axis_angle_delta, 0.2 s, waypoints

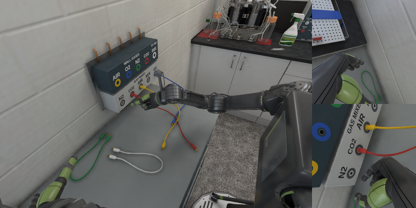R 643 -67 186, 77 56 -31, 34 -77 -55, 17, tips 15 24 124, 15 69 125, 7 43 74, -10 40 66, -21 39 60. L 532 360 342, 69 -62 -37, -37 -74 56, 96, tips 15 12 123, 21 -106 124, 4 -106 125, -13 -107 122, -28 -104 102. Base. Camera 252 380 694, 38 -64 -66, -88 -48 -4

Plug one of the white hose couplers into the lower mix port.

right position: -0.8 2.6 -0.9; rotation: -0.94 0.26 0.22 6.9; gripper: 1.7; thumb: 0.0 0.0 0.0; index: 0.0 0.0 0.0; middle: 0.0 0.0 0.0; little: 0.0 0.0 0.1
left position: 0.0 0.0 0.0; rotation: -0.24 -0.59 0.77 0.6; index: 0.0 0.0 0.0; middle: 0.0 0.0 0.0
base: 0.0 0.0 0.0
